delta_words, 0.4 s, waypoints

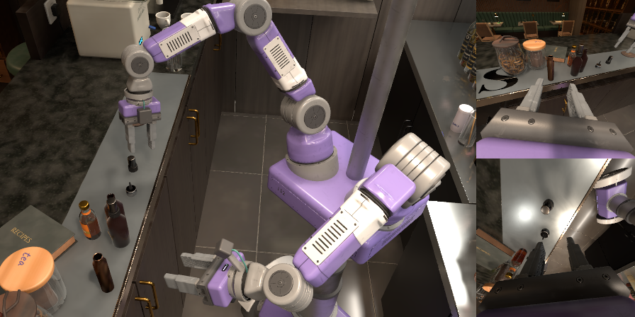R -236 770 868, -3 96 -27, 87 16 47, 44. L -94 736 470, -86 35 36, 43 15 89, 48. Camera 890, 2 68 73, 100 -2 0

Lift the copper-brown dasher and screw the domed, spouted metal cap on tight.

R left 19 down 28 near 41 tipaway 11 ccw 44 tipleft 7 L left 88 down 57 away 20 tipaway 10 ccw 3 tipleft 7
